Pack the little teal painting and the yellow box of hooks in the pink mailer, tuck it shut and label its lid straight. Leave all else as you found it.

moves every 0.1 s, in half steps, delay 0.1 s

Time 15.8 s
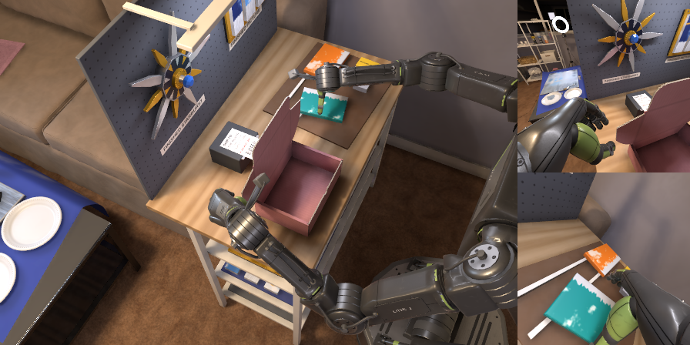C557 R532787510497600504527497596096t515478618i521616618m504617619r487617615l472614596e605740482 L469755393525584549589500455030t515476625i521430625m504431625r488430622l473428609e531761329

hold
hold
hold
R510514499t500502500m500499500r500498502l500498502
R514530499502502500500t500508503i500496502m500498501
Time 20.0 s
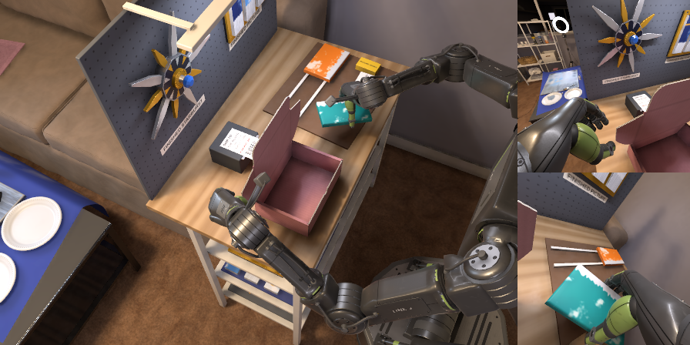C557 R548777483499600504481495598088t515496625i521599626m504598626r488597622l472595607e622740492 L470754393525584549589500455030t515476625i521430625m504431625r488430622l473428609e531760329

hold
R500498500498500498500m500495500r500496501l500499500
hold
hold
R492498481500490500500
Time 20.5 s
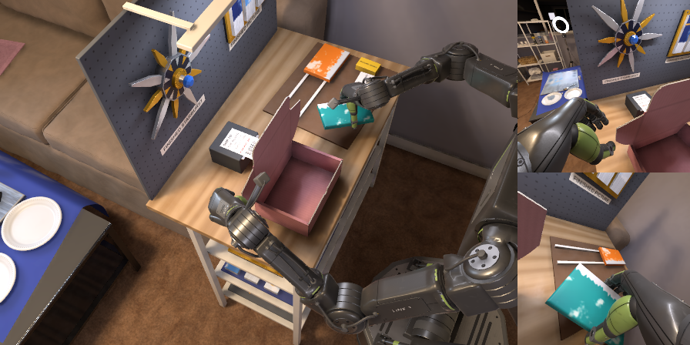C557 R548777483500600504480496598087t515496625i521598626m504597626r487597622l472595607e621740492 L470755393525584549589500455030t515476625i521430625m504431625r488430622l473428609e531760329

R477498458500476500500
R461498432500462498500
R448498411502450496500
R441498400502442496500e447494473
R439498398499440494500e445488472
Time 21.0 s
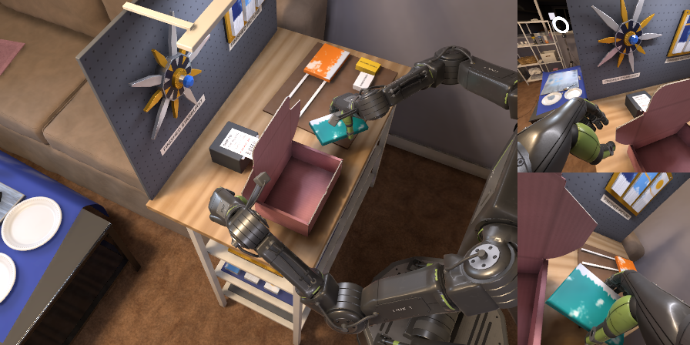C557 R539777467501600505450496586087t515496625i521598626m504597626r487597622l472595607e612740486 L470755393525584549589500455030t515476625i521430625m504431625r488430622l473428609e531760329

R437500400499444494500e442492464
R433504402500448496500e441496456
R424508407500458498500e438500446
R421512420500468498500e437498440
R435512436498478500500e450500447
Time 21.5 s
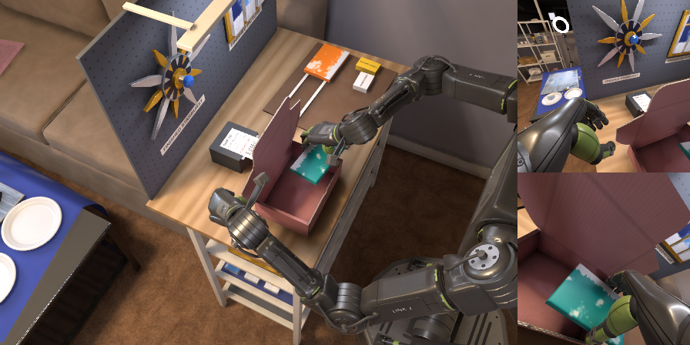C557 R520779440504600507416500554087t515496625i521598626m504597626r487597622l472595607e595739473 L469755393525584549589500455030t515476625i521430625m504431625r488430622l473428609e531760329

R451506457498484500500e466498459
R476504480e482498478
R495500494
hold
R504496502500500502500
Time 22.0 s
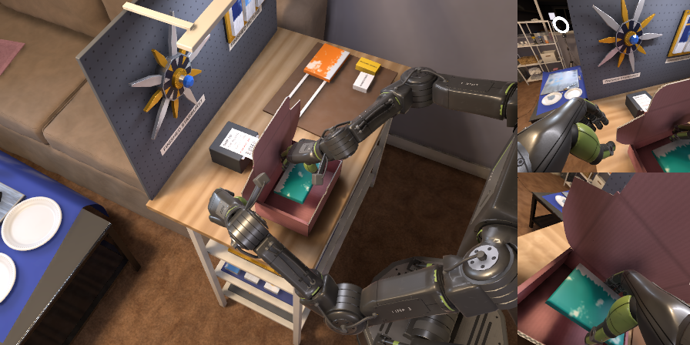C557 R511781432504600507411500546087t515496625i521598626m504597626r487597622l472595607e590738468 L469755393525584549589500455030t515476625i521430625m504431625r488430622l473428609e531760329

R502500502
R500518500
R500538498500502500500
R502556498
R502566500
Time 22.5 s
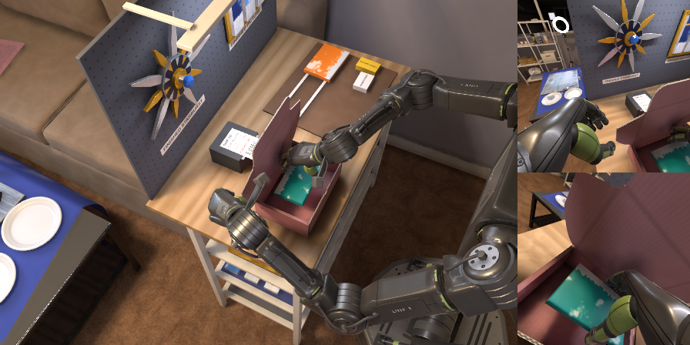C557 R510787432504600507411500546087t515496625i521598626m504597626r487597622l472595607e591742466 L469755393525584549589500455030t515476625i521430625m504431625r488430622l473428609e531760329

R504562500
R504548500
R504534500
R502524502
R502512502
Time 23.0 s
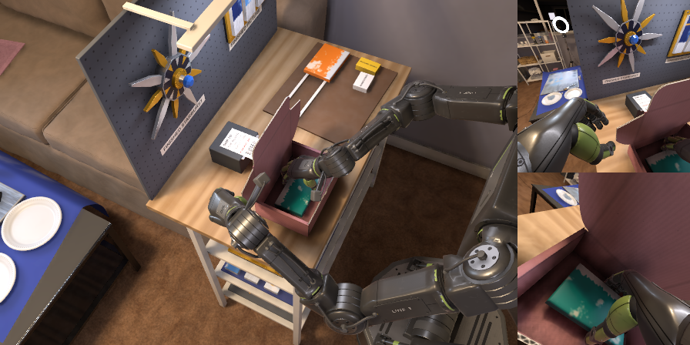C557 R510801432504600507411500546087t515496625i521598626m504597626r487597622l472595607e593749464 L469755393525584549589500455030t515476625i521430625m504431625r488430622l473428609e531760329

hold
hold
R504496500t499505501i500498500m500498500r500499500
Rt500499500i500499500m500499500r500500501e496492502
R502494502t500498500i500502500m500502500r500502500l500502499
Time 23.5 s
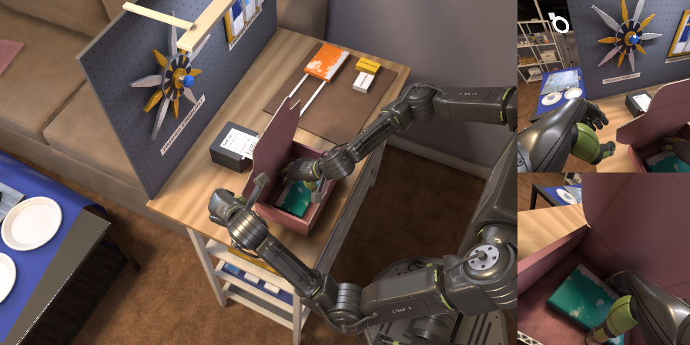C557 R510802432503600507411500546088t515494625i521598626m504597625r487597622l472595607e592748464 L469755393525584549589500455030t515476625i521430625m504431625r488430622l473428609e531760329

R502488502t500497499i500503500m500504500r500504500
R502466500t500492497i500508497m500512499r500510498l500507497
R502442502i500508497r500510498l500512494
R500418502t500495498i500506497m500506498
R506406503i500504498m500501499l500504497
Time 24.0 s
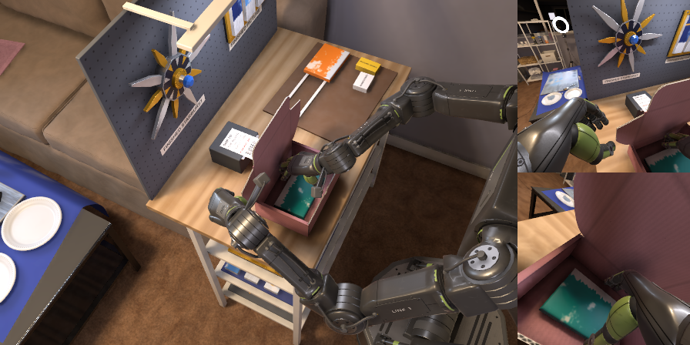C557 R510791432503600507411500546096t515486622i521605624m504609624r487608621l472606601e591743466 L469755393525584549589500455030t515476625i521430625m504431625r488430622l473428609e531761329

R532412519502492502500e512458541
R560432538506484501500
R581454562510478503500l499503498
R589472577512474503500
R582486592512472503500
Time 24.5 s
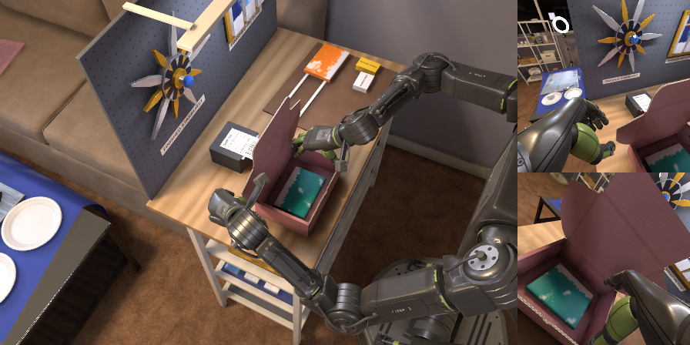C557 R525774444499599514405495532096t515486622i520604625m504609624r487609620l472605602e605736484 L470755393525584549589500455030t515476625i521430625m504431625r488430622l473428609e531760329

R573492599512472501500e612480573
R567496602512472501500e615470562
R565496602512474503500
R565496604512474503500
R565496604512474503500
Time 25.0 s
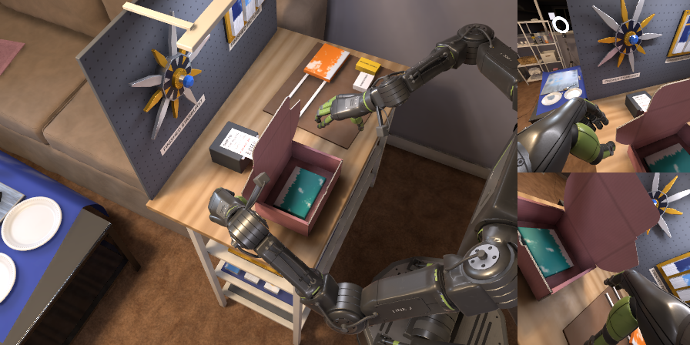C557 R543773472492596525401490506096t515486622i520604625m504609624r487609620l472606601e637729499 L470755393525584549589500455030t515476625i521430625m504431625r488430622l473428609e531761329

R565496604512474503500
R565496604512474503500
R565496602512474503500
R565496602512472503500
R563498600512472503500
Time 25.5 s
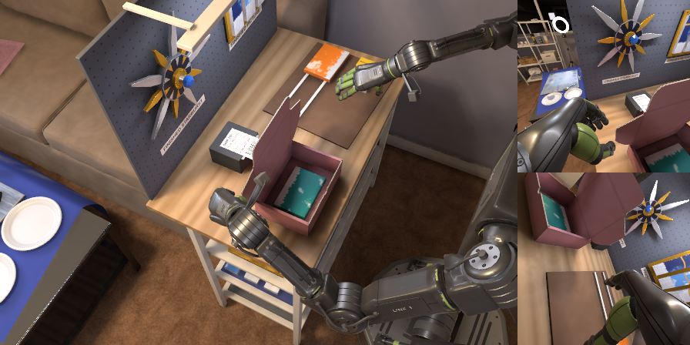C557 R560773501482593532403488480096t515486622i520604625m504609624r487609620l472606601e667721500 L470754393525584549589500455030t515476625i521430625m504431625r488430622l473428609e531760329

R558498596514474503500
R551502587514474503500
R547508582512472503500l500501499
R540512578514470503500
R532518573516466502500l500501499
